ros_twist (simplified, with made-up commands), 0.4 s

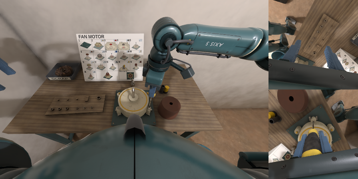R 350 -74 194, 0 0 -100, -93 35 0, 29. L 311 390 298, 1 0 -100, 94 34 1, 62. Base. Head 0 50. Camera 106 0 492, 64 0 -77, 0 -100 0

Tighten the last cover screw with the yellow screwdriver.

right_twist: {linear: {x: -0.003, y: 0.001, z: -0.001}, angular: {x: 0.00, y: 0.01, z: 2.18}}
right_gripper: {position: 0.000}
left_twist: {linear: {x: 0.000, y: 0.000, z: 0.000}, angular: {x: 0.00, y: 0.00, z: 0.00}}
left_gripper: {position: 0.062}
cmd_vel: {linear: {x: 0.000, y: 0.000}, angular: {z: 0.000}}
head: {pan: 0.00, tilt: 0.00}
